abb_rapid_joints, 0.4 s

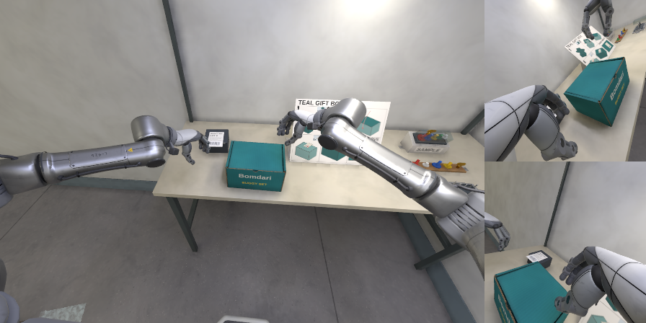R joints 47 45 -44 106 50 -53 41, 710 -97 1082, 7 36 -93, 88 41 22, 31, tips 15 27 135, 25 74 136, 7 74 135, -12 74 132. L joints 49 64 -65 111 47 -37 40, 666 220 1004, 9 -13 -99, -84 52 -14, 53, tips 13 -16 134, 25 -85 135, 7 -85 136, -12 -86 131. Torso joints 838. Base. Head 5 46. Camera 136 8 1538, 69 6 -72, 9 -100 0
T_ROB_R: MoveAbsJ [46.9,44.7,-44.4,106.3,50.1,-52.6,41.1], vmax, fine, tool0;
T_ROB_R: g_MoveTo 30.8;
T_ROB_R: Set_thumb [14.6,26.6,134.6];
T_ROB_R: Set_index [24.7,73.6,135.6];
T_ROB_R: Set_middle [6.6,73.7,135.4];
T_ROB_R: Set_ring [-11.6,73.7,131.7];
T_ROB_L: MoveAbsJ [48.6,64.4,-65.3,111.0,47.1,-36.8,40.1], vmax, fine, tool0;
T_ROB_L: g_MoveTo 53.2;
T_ROB_L: Set_thumb [12.9,-16.0,134.3];
T_ROB_L: Set_index [25.0,-85.4,135.4];
T_ROB_L: Set_middle [6.8,-85.5,135.6];
T_ROB_L: Set_ring [-11.7,-85.8,131.1];
Set_torso [838.0];
Set_base [0.0,0.0,0.0];
Set_head [5.0,45.9];

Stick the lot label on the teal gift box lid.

T_ROB_R: MoveAbsJ [48.1,46.5,-49.5,92.5,80.2,-26.5,-9.2], vmax, fine, tool0;
T_ROB_R: g_MoveTo 15.0;
T_ROB_R: Set_thumb [16.0,35.4,134.0];
T_ROB_R: Set_index [24.7,66.0,135.7];
T_ROB_R: Set_middle [6.6,66.3,135.4];
T_ROB_R: Set_ring [-11.6,66.1,131.7];
T_ROB_L: MoveAbsJ [55.4,68.1,-76.8,108.1,55.1,-26.3,7.2], vmax, fine, tool0;
T_ROB_L: g_MoveTo 53.9;
T_ROB_L: Set_thumb [12.4,-15.6,134.6];
T_ROB_L: Set_index [25.0,-85.5,135.5];
T_ROB_L: Set_middle [6.8,-85.6,135.5];
T_ROB_L: Set_ring [-11.6,-86.0,131.1];
